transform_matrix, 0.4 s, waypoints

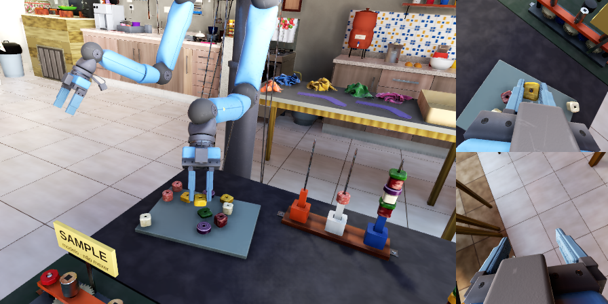R 651 -215 188, 58 0 -82, 0 -100 0, 94. L 610 455 118, 44 45 -78, 71 -70 0, 32. Base. Camera 1034 890 536, -69 -58 -43, -66 75 6
right matrix: 0.817 -0.001 0.577 0.651 -0.003 -1.000 0.003 -0.215 0.577 -0.004 -0.817 0.188; gripper: 0.094
left matrix: 0.543 0.714 0.441 0.610 0.554 -0.700 0.451 0.455 0.631 -0.001 -0.776 0.118; gripper: 0.032
base: 0.000 0.000 0.000

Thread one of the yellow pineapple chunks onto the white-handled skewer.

left matrix: 0.612 0.627 0.481 0.549 0.493 -0.779 0.388 0.514 0.618 0.000 -0.786 0.166; gripper: 0.029
